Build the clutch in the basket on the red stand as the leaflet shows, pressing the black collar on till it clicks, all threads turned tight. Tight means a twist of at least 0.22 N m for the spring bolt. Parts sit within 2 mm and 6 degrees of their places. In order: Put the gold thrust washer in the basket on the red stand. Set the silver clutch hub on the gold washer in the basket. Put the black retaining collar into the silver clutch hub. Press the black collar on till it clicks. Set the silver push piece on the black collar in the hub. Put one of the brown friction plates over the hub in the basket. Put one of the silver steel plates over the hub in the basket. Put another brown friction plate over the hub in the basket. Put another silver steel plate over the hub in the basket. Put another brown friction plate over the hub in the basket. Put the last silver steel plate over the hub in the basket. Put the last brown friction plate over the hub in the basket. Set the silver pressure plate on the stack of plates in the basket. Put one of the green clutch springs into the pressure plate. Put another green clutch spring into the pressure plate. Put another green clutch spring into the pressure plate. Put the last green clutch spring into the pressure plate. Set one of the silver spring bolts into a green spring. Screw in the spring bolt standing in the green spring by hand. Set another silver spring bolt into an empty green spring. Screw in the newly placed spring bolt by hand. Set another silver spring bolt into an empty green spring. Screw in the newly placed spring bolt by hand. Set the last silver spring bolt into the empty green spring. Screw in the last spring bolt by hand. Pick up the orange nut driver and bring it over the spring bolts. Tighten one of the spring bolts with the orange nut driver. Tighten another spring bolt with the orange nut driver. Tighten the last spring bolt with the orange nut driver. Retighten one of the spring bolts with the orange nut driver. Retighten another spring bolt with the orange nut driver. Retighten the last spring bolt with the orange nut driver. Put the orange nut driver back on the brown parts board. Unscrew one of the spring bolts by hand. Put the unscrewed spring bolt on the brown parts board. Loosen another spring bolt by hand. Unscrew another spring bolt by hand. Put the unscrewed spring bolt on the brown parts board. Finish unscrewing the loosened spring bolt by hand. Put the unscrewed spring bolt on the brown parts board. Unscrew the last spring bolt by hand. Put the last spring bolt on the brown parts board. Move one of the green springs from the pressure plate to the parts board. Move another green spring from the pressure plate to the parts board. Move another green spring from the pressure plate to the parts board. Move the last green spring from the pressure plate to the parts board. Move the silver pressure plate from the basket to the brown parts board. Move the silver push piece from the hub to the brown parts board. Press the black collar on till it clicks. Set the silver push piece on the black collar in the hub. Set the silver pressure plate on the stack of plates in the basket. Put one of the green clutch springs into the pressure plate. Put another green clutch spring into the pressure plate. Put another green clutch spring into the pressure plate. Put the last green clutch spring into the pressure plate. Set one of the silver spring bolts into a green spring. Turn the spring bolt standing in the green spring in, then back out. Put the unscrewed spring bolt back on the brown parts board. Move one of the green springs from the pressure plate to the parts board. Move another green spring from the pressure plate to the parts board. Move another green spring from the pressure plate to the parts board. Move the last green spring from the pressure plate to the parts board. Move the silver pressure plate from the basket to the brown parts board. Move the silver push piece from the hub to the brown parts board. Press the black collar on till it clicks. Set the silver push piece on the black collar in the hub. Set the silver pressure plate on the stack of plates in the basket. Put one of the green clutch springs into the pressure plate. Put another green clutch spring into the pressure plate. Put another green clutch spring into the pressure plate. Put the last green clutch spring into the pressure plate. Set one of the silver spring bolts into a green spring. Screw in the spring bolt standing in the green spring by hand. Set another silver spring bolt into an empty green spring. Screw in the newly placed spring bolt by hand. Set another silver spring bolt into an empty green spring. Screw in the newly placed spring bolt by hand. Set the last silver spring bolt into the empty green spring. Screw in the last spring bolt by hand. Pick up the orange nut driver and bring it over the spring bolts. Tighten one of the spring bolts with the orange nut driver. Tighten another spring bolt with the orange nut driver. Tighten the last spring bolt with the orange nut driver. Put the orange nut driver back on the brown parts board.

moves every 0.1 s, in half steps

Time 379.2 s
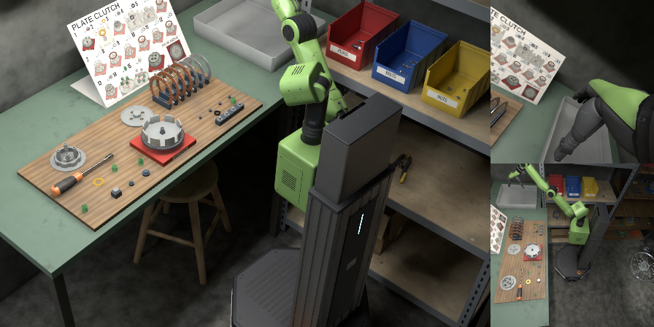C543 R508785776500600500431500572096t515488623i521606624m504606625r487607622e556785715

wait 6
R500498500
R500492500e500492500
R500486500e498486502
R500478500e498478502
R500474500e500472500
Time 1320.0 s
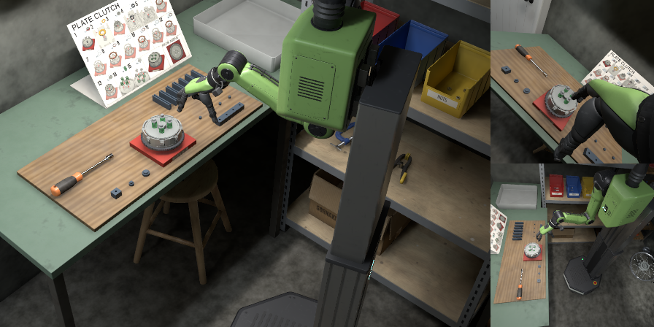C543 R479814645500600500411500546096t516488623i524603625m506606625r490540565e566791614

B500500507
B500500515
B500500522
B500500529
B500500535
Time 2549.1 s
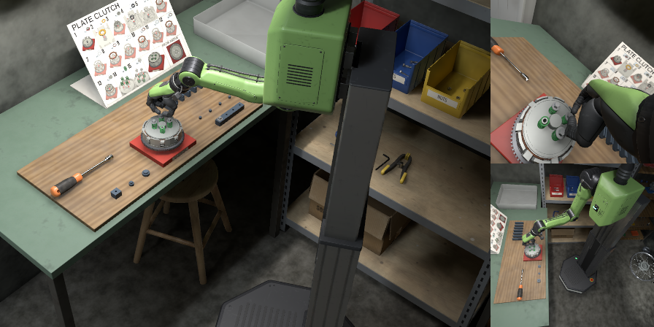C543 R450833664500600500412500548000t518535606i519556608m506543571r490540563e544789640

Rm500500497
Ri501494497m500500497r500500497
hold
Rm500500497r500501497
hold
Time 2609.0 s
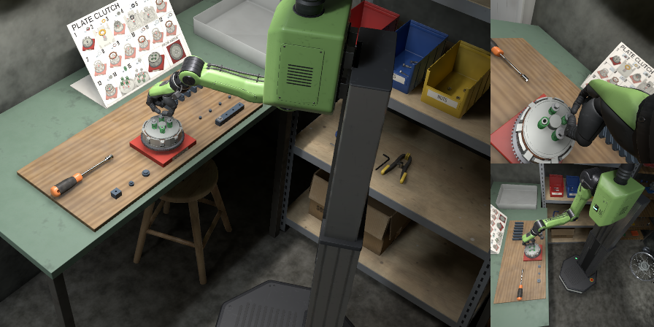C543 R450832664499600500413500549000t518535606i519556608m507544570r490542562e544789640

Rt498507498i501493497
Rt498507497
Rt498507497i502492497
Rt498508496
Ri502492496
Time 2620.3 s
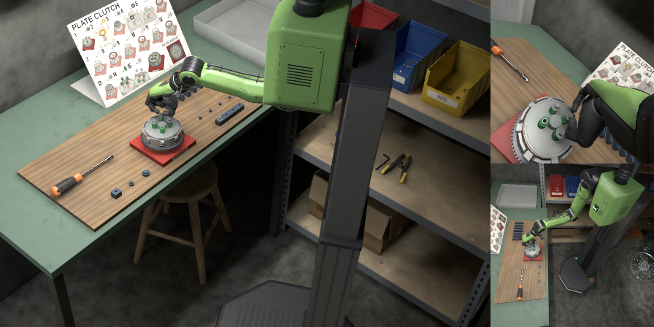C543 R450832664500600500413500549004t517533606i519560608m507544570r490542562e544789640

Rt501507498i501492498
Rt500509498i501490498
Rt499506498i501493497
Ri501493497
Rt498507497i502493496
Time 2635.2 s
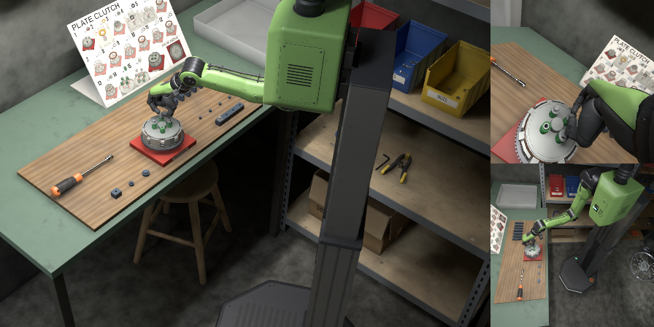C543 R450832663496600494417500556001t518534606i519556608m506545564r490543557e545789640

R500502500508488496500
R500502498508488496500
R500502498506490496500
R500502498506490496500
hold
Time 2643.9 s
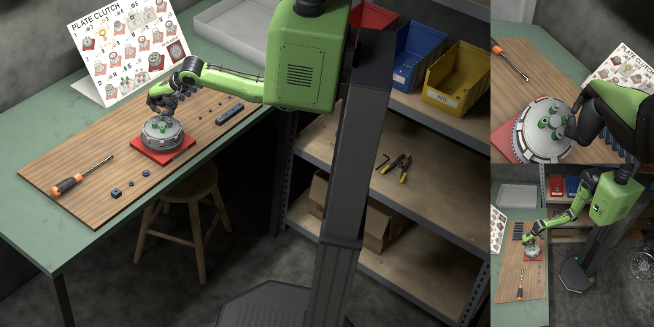C543 R450832664500600500412500548001t519535606i519556608m507545569r490542560e544789640

hold
Rt498507497m500500501
hold
Rt498508496
Rt498508496i502492496
Rt498509496r500500501
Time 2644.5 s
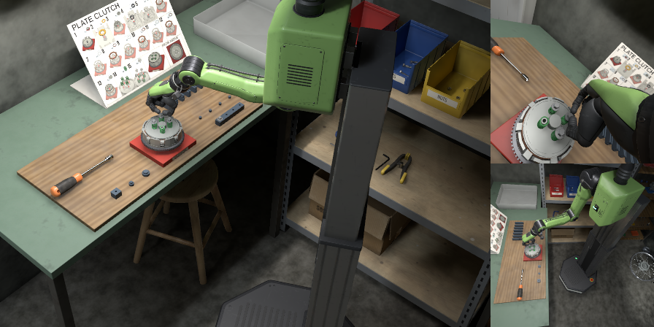C543 R450832664500600500412500548000t516536606i521556608m507545569r490542561e544789640

Rt498509497
Ri500492497
Rt497501500i502498500
Rt496498499i503500499
Rt496497499i503502499
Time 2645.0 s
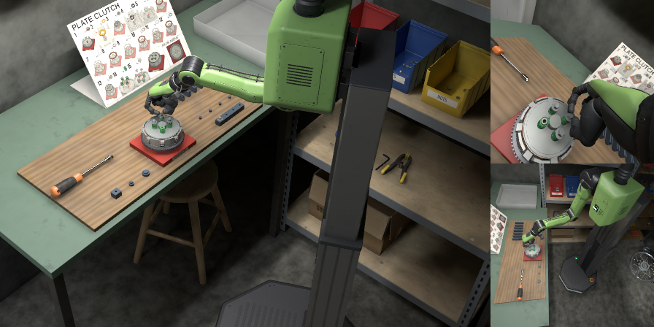C543 R450832664500600500412500548000t510538606i526554608m507545569r490542562e544789640

Rt499497500i502503500
Rt504497500i497504500
Rt508497500i493504500
Rt509497500i491503500
Rt506500500i494500500
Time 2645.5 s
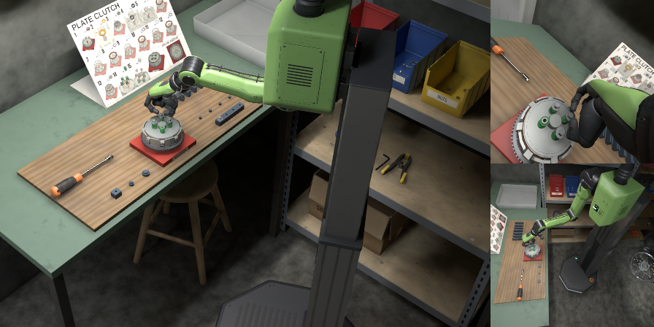C543 R450832664500600500412500548004t516533606i521560608m507545569r490542562e544789640

Rt503503499i498496499
Rt501507498i501492498
Rt501508497i502491497
Rt499507498
Ri501493497
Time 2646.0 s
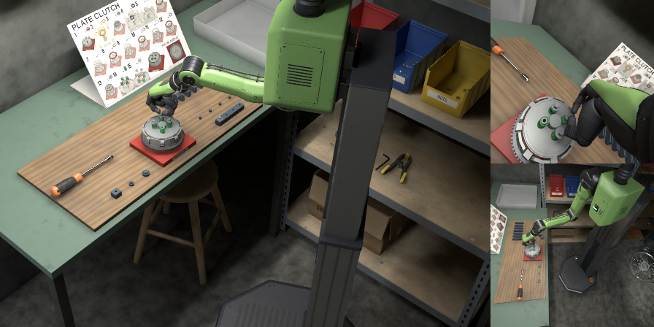C543 R450832664500600500412500548001t518535606i519556608m507545569r490542562e544789640

Rt498507497
Rt498507497i502492496
Rt498508497
hold
Rt499508497i500492496
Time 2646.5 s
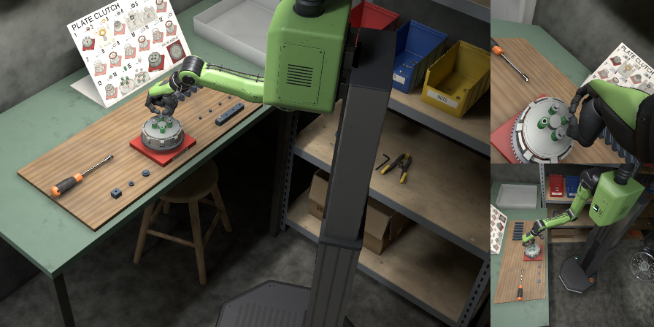C543 R450832664500600500412500548000t515536606i522555608m507545569r490542562e544789640

Ri500492496
Rt499509496
Rt496500499i503499499
Rt494498499i503502499
Rt496498500
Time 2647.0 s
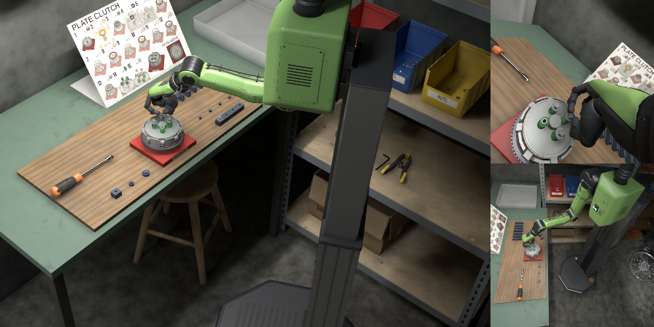C543 R450832664500600500412500548000t510537606i526554607m507545569r490542562e544789640

Rt501497500i499504500
Rt507497500i495505501
Rt510497500i492504501
Rt508499500i493501500
Rt504502499i496497499
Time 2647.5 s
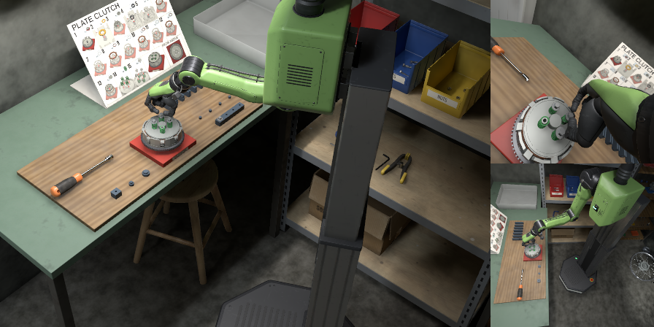C543 R450832664500600500412500548005t517533606i520560608m507545569r490542562e544789640

Rt501505498i499493498
Rt500508498i501491498
Rt499507498i501492497
hold
Rt499507497i502493496
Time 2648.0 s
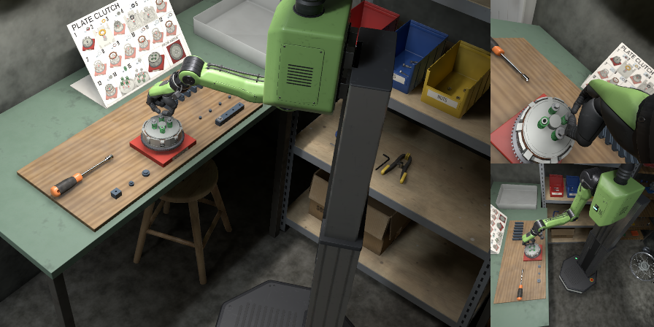C543 R450832664500600500412500548000t518535606i518556608m507545569r490542562e544789640

Rt498507497i502492496
Ri503492496
Rt497508496
hold
Rt499509496i500492496
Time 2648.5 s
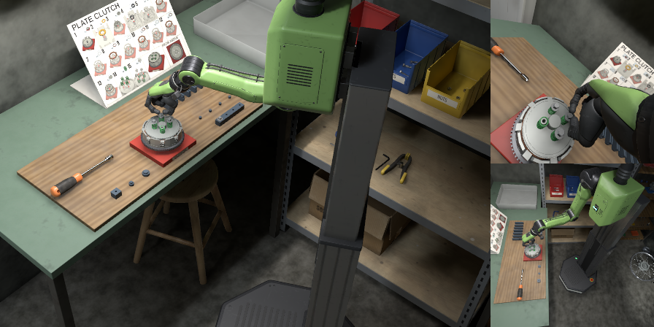C543 R450832664500600500412500548000t513536606i523555608m507545569r490542562e544789640

Rt500509497
Rt497501500i502498500
Rt496498500i502501500
Ri503502500
Rt500497500i501504500
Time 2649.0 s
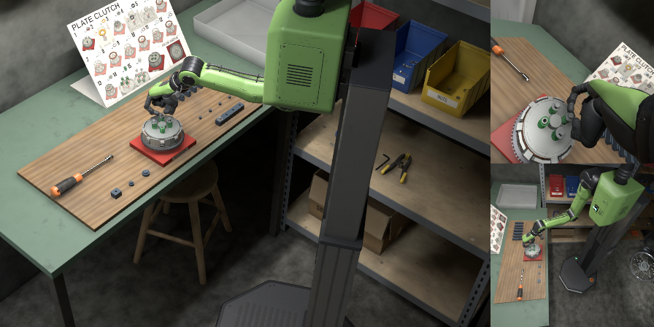C543 R450832664500600500412500548000t508536606i527556608m507545569r490542562e544789640

Rt505497500i497505500
Rt508497500i492504500
Rt509497500i492503500
Rt506500499i495499499
Rt503504498i499494498
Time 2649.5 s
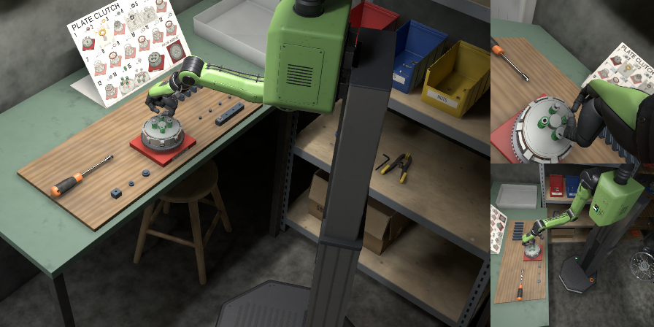C543 R450832664500600500412500548004t519533606i519560608m507545569r490542562e544789640

Rt501508498i501490498
Rt498508498i501491497
hold
hold
Ri502493496
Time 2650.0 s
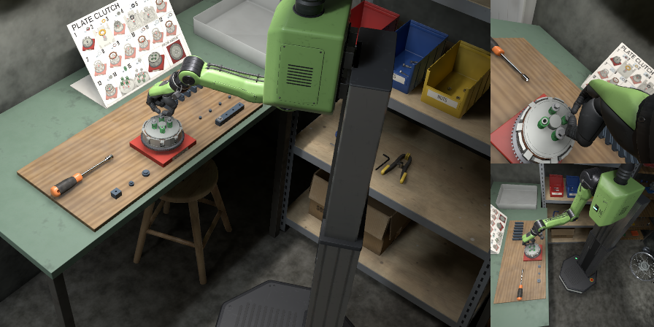C543 R450832664500600500412500548000t517535606i519556608m507545569r490542562e544789640

Rt498507496i502492496
Rt498508496i503492496
hold
Rt499509497
Ri499492497
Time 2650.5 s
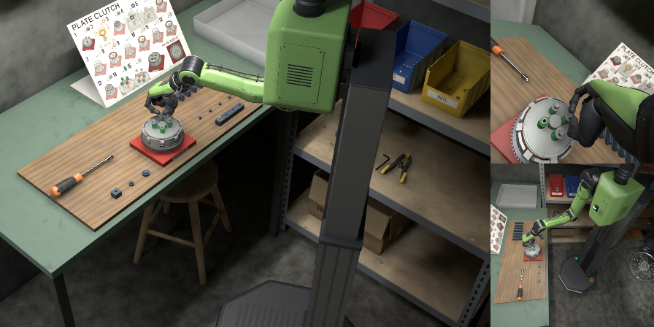C543 R450832664500600500412500548000t513537606i523555608m507545570r490542562e544789640

Rt497502500i502498500
Rt496500499i503500499
Rt496498499i504502499
Ri502503500
Rt502497500i498504500
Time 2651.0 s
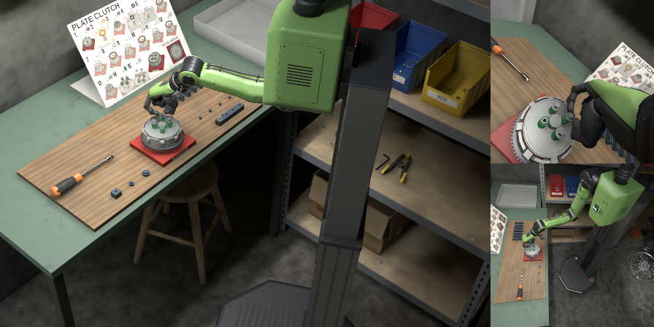C543 R450832664500600500412500548000t508535606i527556608m507545569r490542562e544789640

Rt507497500i494504500
Rt510497500i492504500
Rt508499500i494501500
Rt504502499i497497499
Rt501506498i500492498
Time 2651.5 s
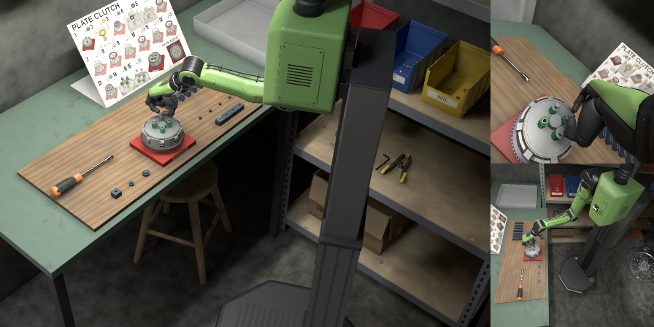C543 R450832664500600500412500548002t519534605i519558607m507545569r490542562e544789640

Rt500508498i501490498
Rt498507498i501492498
hold
Ri502493496
Rt499508497
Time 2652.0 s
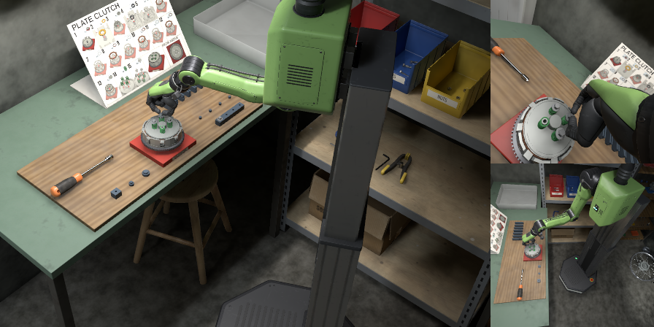C543 R450832664500600500412500548000t516535606i519556608m507545569r490542562e544789640

Rt499508497
Rt499508497i502493497
Rt499508497i502492497
Rt499509497
Ri499492496
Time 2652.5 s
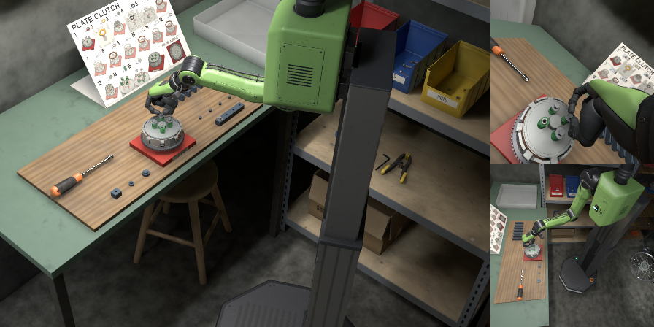C543 R450832664500600500412500548000t512537607i524554609m507545569r490542562e544789640

Rt497501499i502499499
Rt496498499i503502499
Ri503503499
Rt500497500i500505500
Rt505497500i495505500
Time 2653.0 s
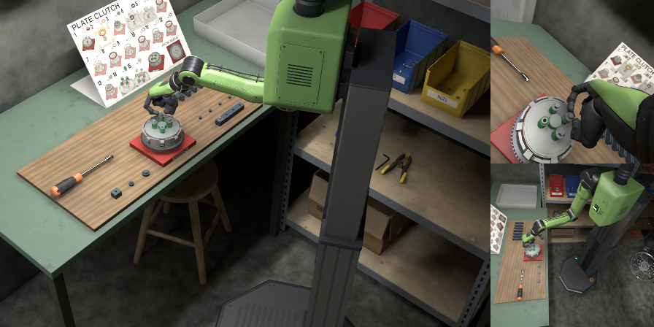C543 R450832664500600500412500548001t509535606i527558607m507545569r490542562e544789640

Rt509497499i492504500
Rt509498500i492502500
Rt506501500i496498500
Rt502504499i499493499
Rt500508498i501490498
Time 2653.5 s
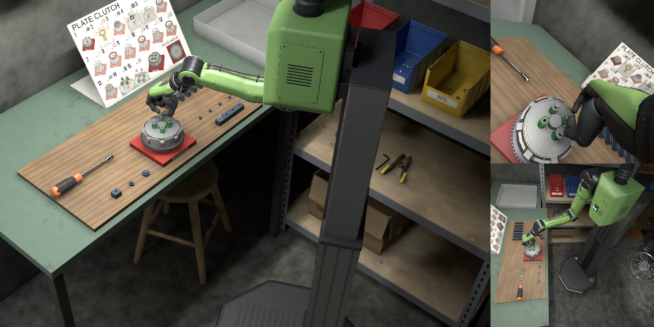C543 R450832664500600500412500548001t519535605i519557607m507545569r490542562e544789640

Rt498507498i501491497
hold
Rt499507497
Ri502493496
Rt499507497
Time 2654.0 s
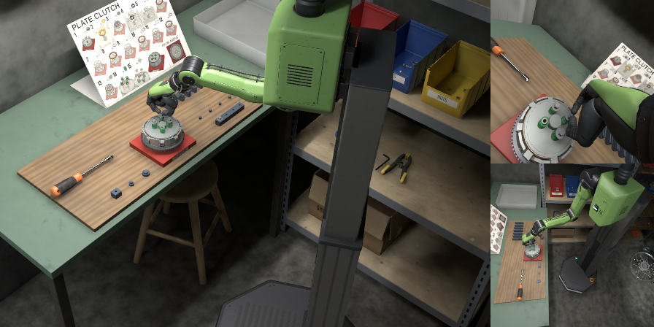C543 R450832664500600500412500548000t516536606i519555608m507545569r490542562e544789640

Rt499508497
Rt498508497i502492496
Rt498509497
hold
Rt497501499i502498499
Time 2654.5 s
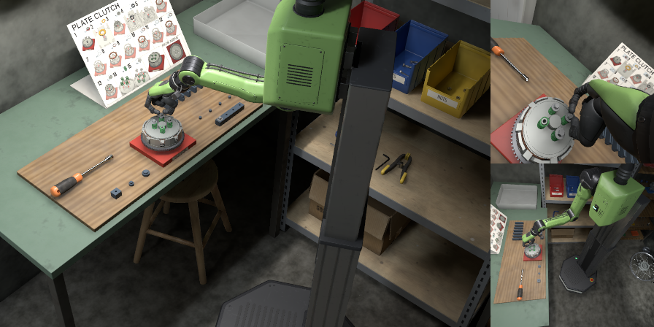C543 R450832664500600500412500548000t511537607i524555608m507545570r490542562e544789640

Rt497499499i504500499
Rt497497500i504502500
Rt499497500i502503500
Rt503497500i497505500
Rt508497500i493504500
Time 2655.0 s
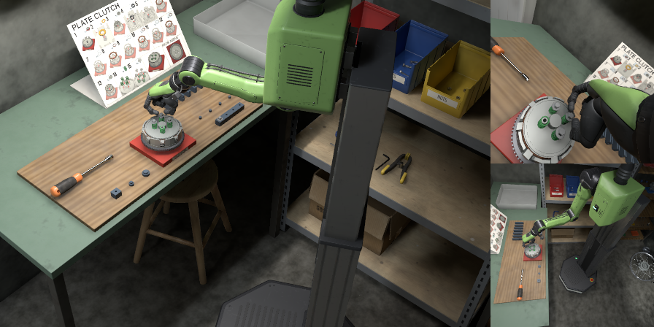C543 R450832664500600500412500548002t511534606i526558608m507545569r490542562e544789640

Rt509498500i491503500
Ri494500500
Rt503503499i498496499
Rt501507498i501491498
Rt501508497i502490497
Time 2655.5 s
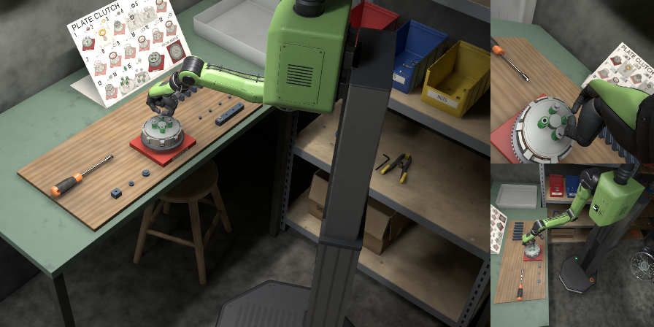C543 R450832664500600500412500548000t518535606i519556607m507545569r490542562e544789640

Rt499506498
hold
Rt498507497
Ri501493496
Rt498508497
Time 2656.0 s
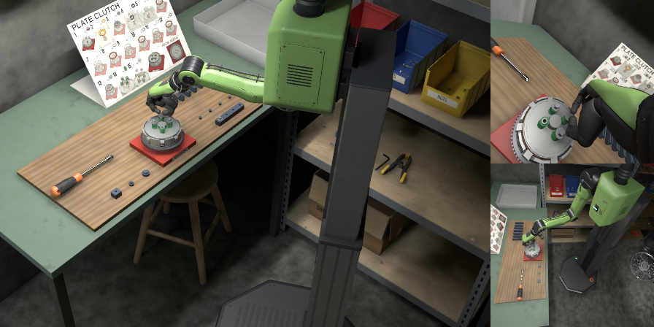C543 R450832664500600500412500548000t516536606i520556608m507545570r490542562e544789640

Ri502492497
Rt498509497
Ri501492496
hold
Rt497500499i503500499
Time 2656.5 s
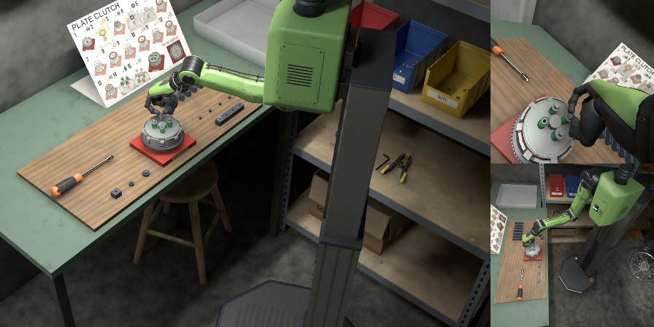C543 R450832664500600500412500548000t511537607i525554608m507545569r490542562e544789640

Rt496498499i504502499
Ri503503499
Rt501497500i499504500
Rt506497500i494504500
Rt509497500i491504500
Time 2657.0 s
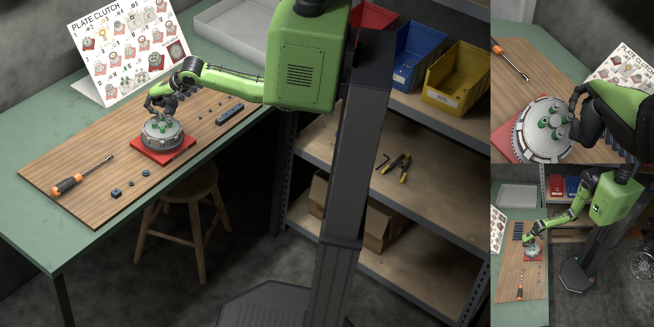C543 R450832664500600500412500548003t512534606i523559608m507545570r490542562e544789640

Rt508498500i493501500
Rt505501499i497497499
Rt502505498i500493498
Rt500508498i501491498
Rt499507499i501492498
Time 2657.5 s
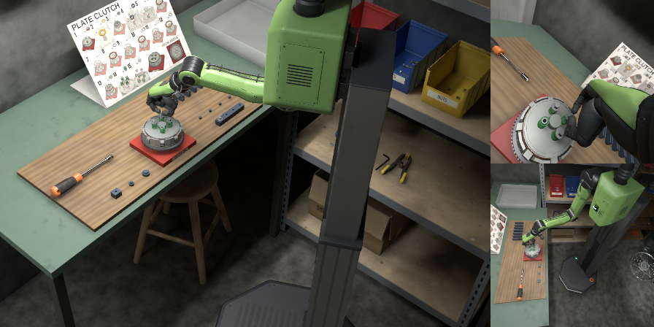C543 R450832664500600500412500548000t518535605i519556607m507545569r490542562e544789640

Rt499507498
Rt499507497
Ri502493496
Rt498507497
Rt498508497i503492496
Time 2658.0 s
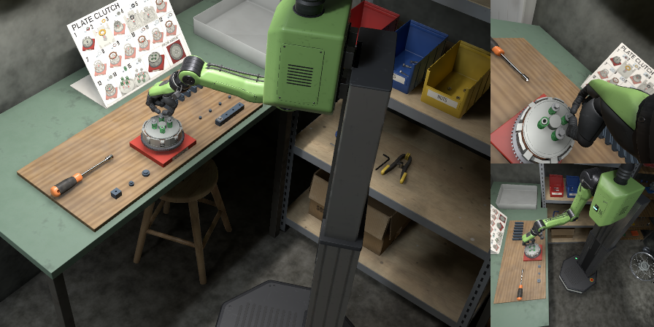C543 R450832664500600500412500548000t515536606i520556608m507545570r490542562e544789640

hold
Rt499509496
Ri499492496
Rt497501500i501499500
Rt496498500i503501500
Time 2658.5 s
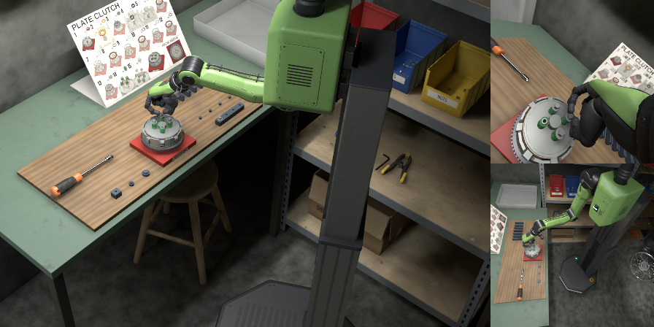C543 R450832664500600500412500548000t511537606i525554608m507545569r490542562e544789640

Ri502503500
Rt500497500i501504500
Rt504497499i496505499
Rt508497499i492504499
Rt509498500i492503500
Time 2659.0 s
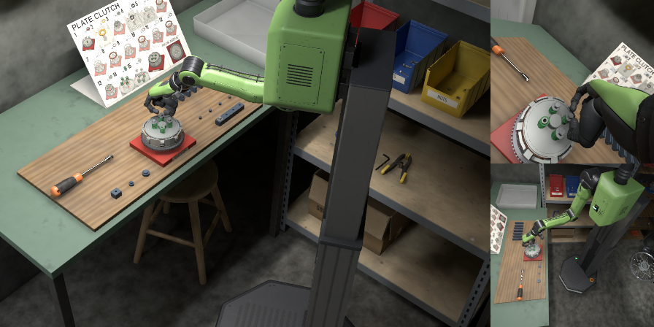C543 R450832664500600500412500548004t515533605i521560607m507545569r490542562e544789640

Rt506500500i495499500
Rt503504499i499494499
Rt500508498i501491498
Rt499508498i502491497
hold
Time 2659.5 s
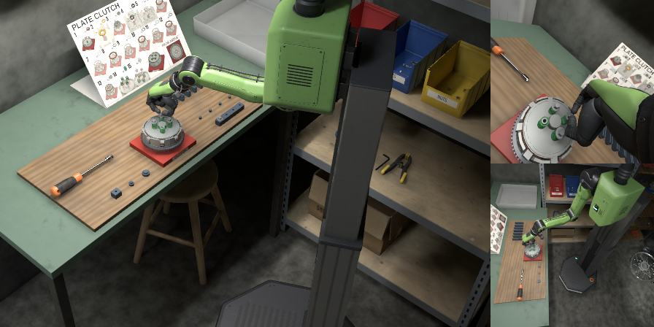C543 R450832664500600500412500548000t517535606i519556608m507545569r490542562e544789640

Rt499507497
Ri501493497
Rt498507497
Ri502492497
Rt499508497
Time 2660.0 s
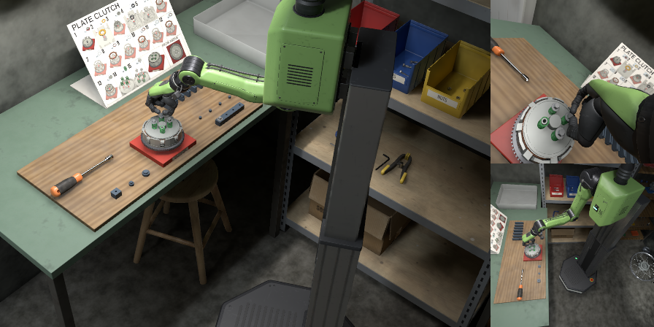C543 R450832664500600500412500548000t515536606i522555608m507545570r490542562e544789640

Rt499509496
Ri499492496
Rt497502499i501498499
Rt496500499i503500499
Rt496498499i504503499
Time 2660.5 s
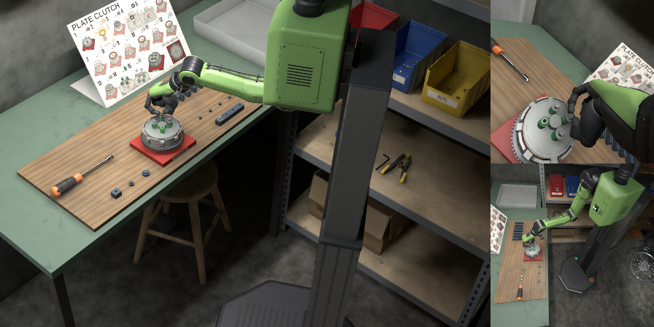C543 R450832664500600500412500548000t510537606i526554608m507545569r490542562e544789640

Rt498497500i502503500
Rt502497500i498504500
Rt507497500i493504500
Rt510498500i492504500
Ri494501500
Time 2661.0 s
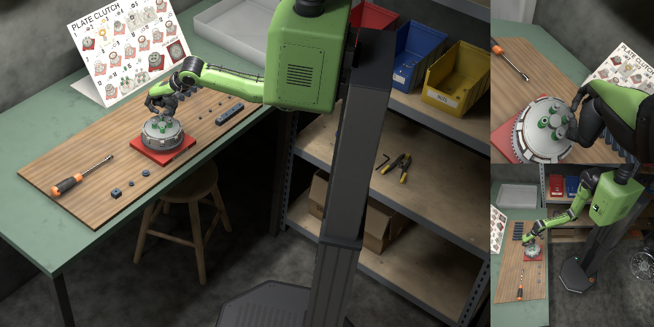C543 R450832664500600500412500548005t517533606i520560608m507545569r490542562e544789640

Rt504502499i498496499
Rt501506498i500492498
Rt500508498i501490498
Rt499507498i501493497
Rt498507498i501493497
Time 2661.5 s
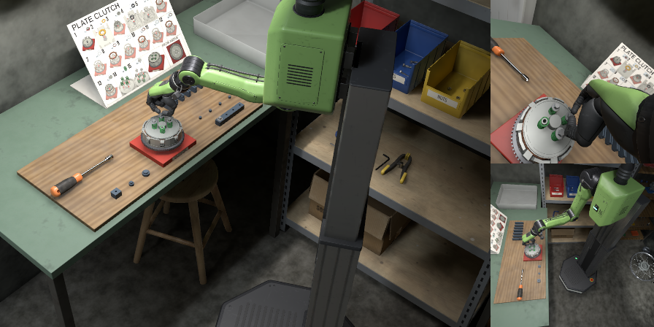C543 R450832664500600500412500548001t518535606i519556608m507545569r490542562e544789640

Ri502493496
Rt498508496
hold
Ri502493497
Rt499508497
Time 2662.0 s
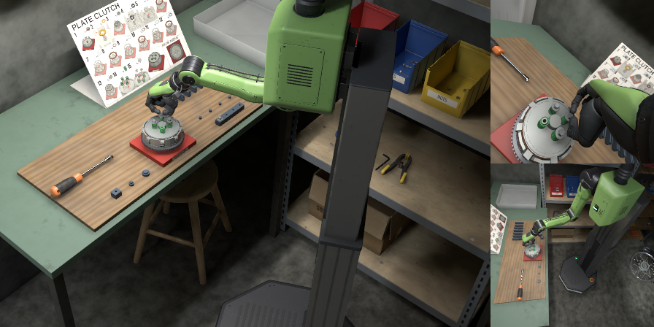C543 R450832664500600500412500548000t514536606i522555608m507545570r490542562e544789640

Rt499509497i501492497
Ri499492496
Rt497501499i502499499
Rt496498499i503502499
hold
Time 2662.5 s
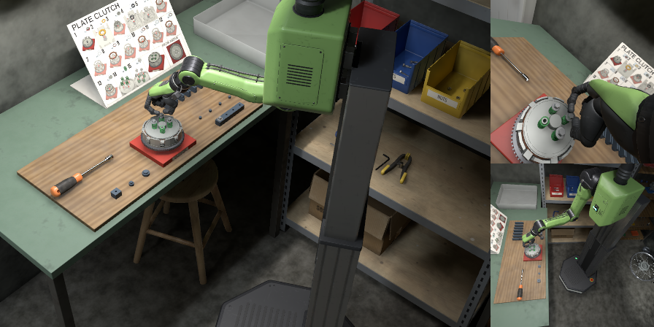C543 R450832664500600500412500548000t509537605i527555607m507545569r490542562e544789640

Rt500497500i500504500
Rt506497500i496505500
Rt509497500i492504500
Rt509498500i493503500
Rt505501500i495498500
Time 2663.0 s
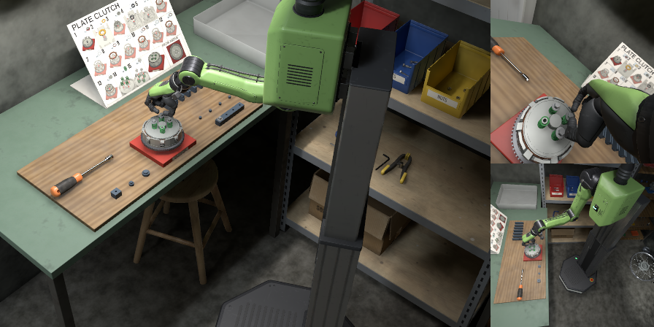C543 R450832664500600500412500548005t518533606i519561607m507545570r490542562e544789640

Rt502504499i499493499
Rt500508498i501490498
Rt499507498i502491497
hold
Rt499507497
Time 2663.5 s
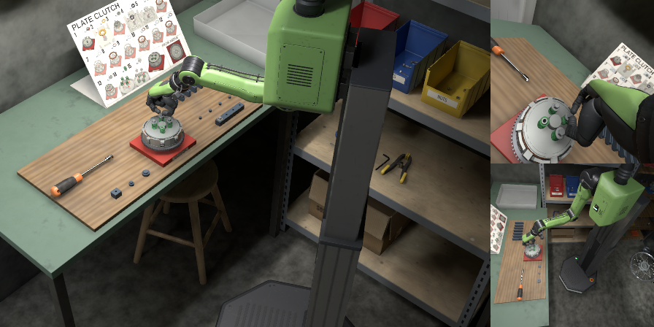C543 R450832664500600500412500548000t517536606i520556608m507545569r490542562e544789640

hold
Rt498507497i501493496
Rt499508497i502493496
Rt499508497i502492496
Rt499509497
